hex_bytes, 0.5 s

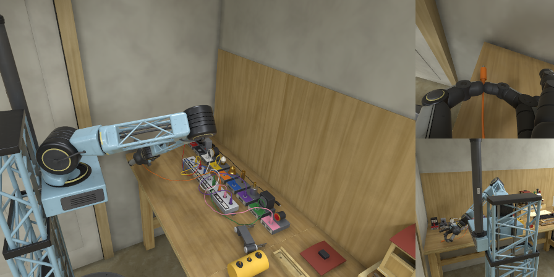R -369 909 1387, -41 63 66, 76 -16 63, 0, tips 0 -13 158, 30 111 167, 0 6 160, -30 113 166. Base. Camera 973, 2 47 88, 100 -5 0

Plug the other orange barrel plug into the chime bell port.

82180B7DD800800800FFF80082B7E88007AD8318007DA7DC80079F831800800800
